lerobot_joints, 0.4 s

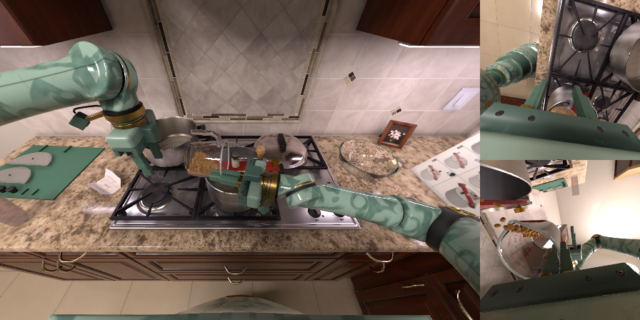R joints 52 39 -75 123 41 -8 17, 372 63 281, 24 97 -1, -97 24 -5, 4. L joints 102 52 -88 115 139 -118 13, 400 225 297, 0 0 -100, 100 -2 0, 50. Torso joints 464. Base. Head 0 45. Camera 112 0 594, 71 0 -71, 0 -100 0
{"right_j1.pos": 51.7, "right_j2.pos": 39.0, "right_j3.pos": -75.4, "right_j4.pos": 123.0, "right_j5.pos": 41.3, "right_j6.pos": -8.1, "right_j7.pos": 17.1, "right_grip.pos": 3, "left_j1.pos": 102.0, "left_j2.pos": 51.8, "left_j3.pos": -88.1, "left_j4.pos": 115.2, "left_j5.pos": 139.4, "left_j6.pos": -118.3, "left_j7.pos": 13.0, "left_grip.pos": 45, "t1.pos": 463.7, "forward.pos": 0.0, "left.pos": 0.0, "turn_left.pos": 0.0, "pan.pos": 0.1, "tilt.pos": 44.9}

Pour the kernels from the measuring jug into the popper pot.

{"right_j1.pos": 47.9, "right_j2.pos": 39.4, "right_j3.pos": -74.9, "right_j4.pos": 120.9, "right_j5.pos": 37.5, "right_j6.pos": 1.7, "right_j7.pos": 13.2, "right_grip.pos": 0, "left_j1.pos": 102.0, "left_j2.pos": 51.8, "left_j3.pos": -88.2, "left_j4.pos": 115.3, "left_j5.pos": 139.3, "left_j6.pos": -118.3, "left_j7.pos": 13.0, "left_grip.pos": 45, "t1.pos": 463.8, "forward.pos": 0.0, "left.pos": -0.1, "turn_left.pos": 0.0, "pan.pos": 0.1, "tilt.pos": 44.9}
